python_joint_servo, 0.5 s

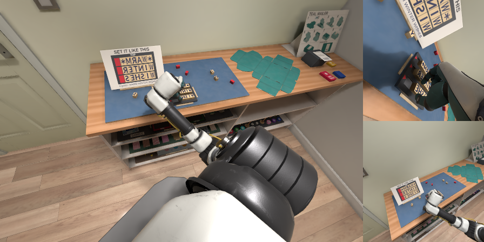R joints 12 22 115 -20 -100 15, 409 -443 50, -25 -43 -87, 86 -51 0, 15, tips 16 26 124, 16 68 125, 7 44 63, -10 43 57, -22 41 52. Torso joints 267. Base. Head -47 52. Camera 89 -59 567, 34 -45 -83, -73 -68 7
arm.servo_j([0.203, 0.386, 2.013, -0.343, -1.738, 0.261])
arm.gripper.move(0.015)
arm.move_thumb(0.016, 0.026, 0.124)
arm.move_index(0.016, 0.068, 0.125)
arm.move_middle(0.007, 0.044, 0.063)
arm.move_ring(-0.010, 0.043, 0.057)
arm.move_little(-0.022, 0.041, 0.052)
torso.move(0.267)
base.move(0.000, 0.000, 0.000)
head.move(-0.821, 0.909)

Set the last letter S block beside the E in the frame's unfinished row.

arm.servo_j([0.576, 0.063, 1.648, -0.645, -1.775, 0.378])
arm.gripper.move(0.017)
arm.move_thumb(0.015, 0.025, 0.124)
arm.move_middle(0.006, 0.044, 0.072)
arm.move_ring(-0.010, 0.041, 0.064)
arm.move_little(-0.021, 0.040, 0.059)
